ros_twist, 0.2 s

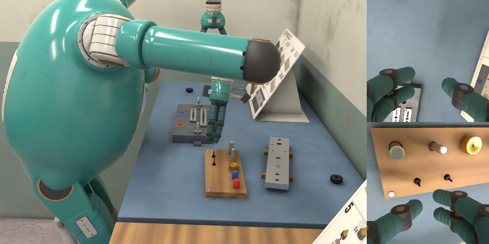R 313 -170 78, -21 -24 -95, -20 -94 29, 11, tips 0 -15 145, 12 14 146, -12 14 146. L 456 360 203, 1 0 -100, 99 -15 1, 30, tips 0 24 145, 12 -22 147, -12 -22 147. Base. Camera -16 -1275 533, 21 92 -34, 98 -21 2

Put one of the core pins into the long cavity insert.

right_twist: {linear: {x: 0.004, y: 0.003, z: -0.106}, angular: {x: 0.00, y: 0.00, z: 0.00}}
right_gripper: {position: 0.012}
right_thumb: {thumb_x: 0.000, thumb_y: 0.000, thumb_z: 0.000}
right_index: {index_x: 0.000, index_y: 0.000, index_z: 0.000}
right_middle: {middle_x: 0.000, middle_y: 0.000, middle_z: 0.000}
left_twist: {linear: {x: 0.000, y: 0.000, z: 0.000}, angular: {x: 0.00, y: 0.00, z: 0.00}}
left_gripper: {position: 0.030}
left_thumb: {thumb_x: 0.000, thumb_y: 0.000, thumb_z: 0.000}
left_index: {index_x: 0.000, index_y: 0.000, index_z: 0.000}
left_middle: {middle_x: 0.000, middle_y: 0.000, middle_z: 0.000}
cmd_vel: {linear: {x: 0.000, y: 0.000}, angular: {z: 0.00}}
